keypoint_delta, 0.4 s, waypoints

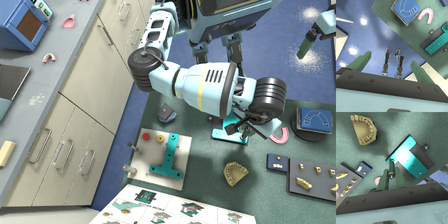R 155 630 207, 0 100 0, -68 0 73, 17. L 366 519 405, 0 100 0, -97 0 -24, 110. Base. Camera 733, -14 90 41, 99 15 0

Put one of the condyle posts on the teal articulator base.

R498502500479500496526499504 L500500500499499500499499500 B499500500
